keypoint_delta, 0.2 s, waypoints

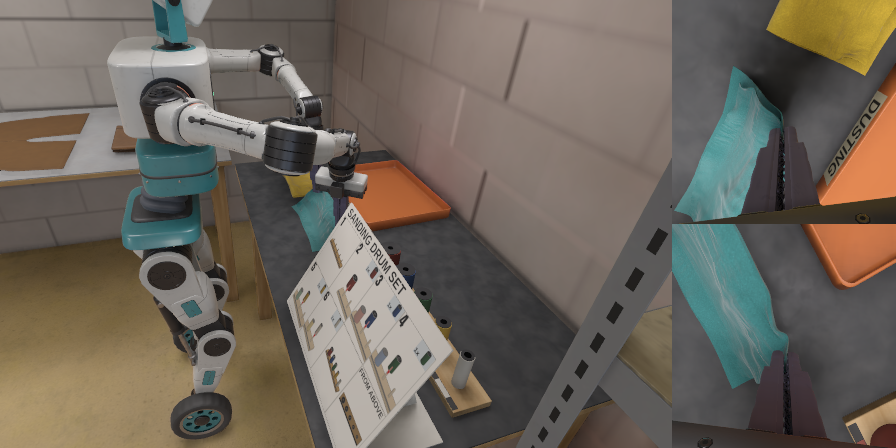R 43 638 967, 4 99 13, 95 0 -30, 3. L -29 639 1172, 11 99 -8, 59 0 81, 3. Base. Camera 714, 3 55 83, 100 -5 0

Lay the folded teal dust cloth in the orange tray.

R503466498507498515517495519 L500466514516495487517497497 B500500500
